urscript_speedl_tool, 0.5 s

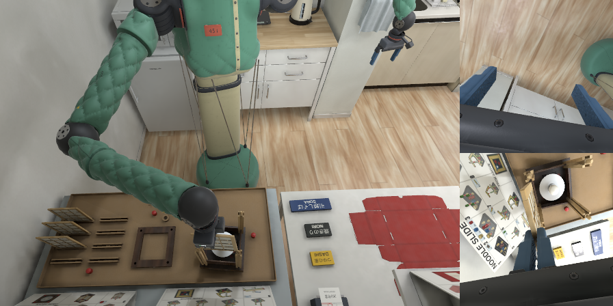R -74 725 218, 6 100 0, 8 0 100, 5. L 778 829 1158, 0 100 0, -97 0 -24, 110. Base. Camera 1146, -3 82 57, 100 3 0

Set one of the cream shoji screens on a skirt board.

speedl(in_tool([-0.001, 0.000, 0.023, 0.00, 0.00, 0.00]), a=5) # right
rq_move(255) # right
speedl(in_tool([0.000, -0.001, 0.001, 0.00, 0.00, 0.00]), a=5) # left
rq_move(0) # left
set_base([0.000, 0.000, 0.000])
